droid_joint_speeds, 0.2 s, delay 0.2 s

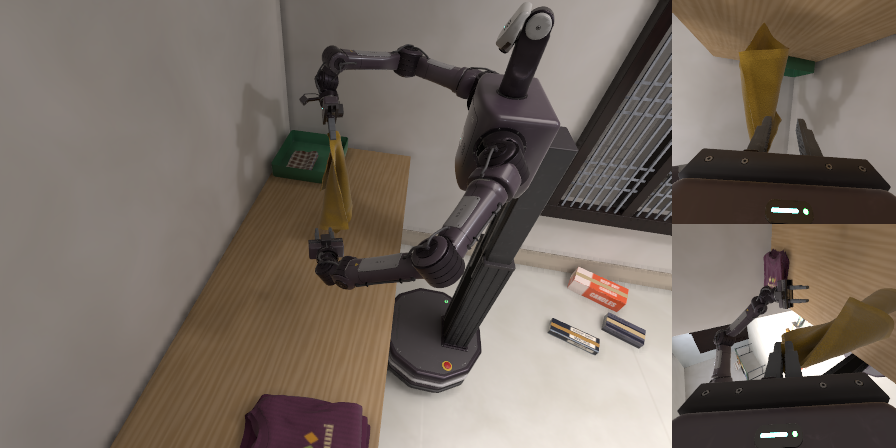R joints 95 27 -86 63 -75 53 -63, 556 -17 528, -28 77 -58, 20 -54 -82, 3. L joints 53 60 -95 78 8 50 58, 537 194 282, 31 -93 -21, 95 32 0, 35. Torso joints 936. Base. Camera 338 999 1145, 14 -70 -70, -98 -21 2

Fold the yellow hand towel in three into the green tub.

[0.00, 0.00, 0.00, 0.00, 0.00, 0.00, 0.00, 1.00, 0.00, 0.00, 0.00, 0.00, 0.00, 0.00, 0.00, 0.68, 0.000, 0.000, 0.000, 0.00]
